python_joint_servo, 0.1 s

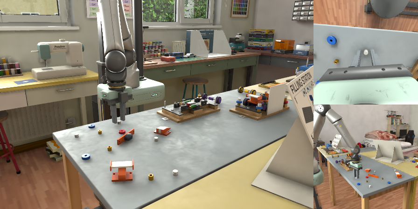R joints 50 26 19 127 -16 30 -29, 371 -218 21, 0 1 -100, -18 98 1, 28. Torso joints 465. Camera 1189 -623 373, -77 56 -31, 58 81 0
arm.servo_j([0.867, 0.453, 0.325, 2.216, -0.281, 0.516, -0.501])
arm.gripper.move(0.028)
torso.move(0.465)

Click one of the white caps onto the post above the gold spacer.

arm.servo_j([0.858, 0.468, 0.314, 2.219, -0.292, 0.496, -0.492])
